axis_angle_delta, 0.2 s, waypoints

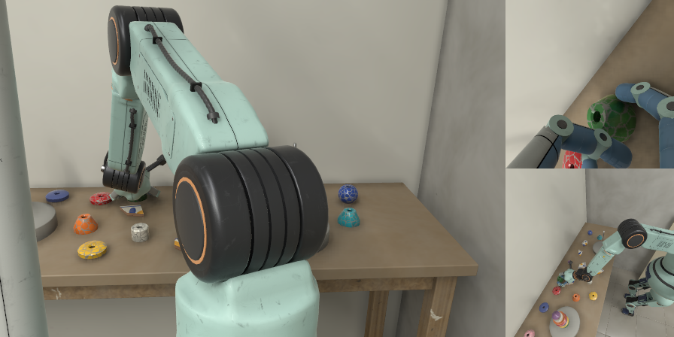R 683 295 37, 87 15 -48, -47 -9 -88, 56, tips 0 29 102, 34 20 147, -34 20 147. Base. Camera -406 0 514, 93 -1 -37, -1 -100 1

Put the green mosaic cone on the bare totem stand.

position: 0.0 0.0 -0.2; gripper: 5.6; thumb: 0.0 0.0 0.0; index: 0.0 0.1 0.1; middle: 0.0 0.1 0.0
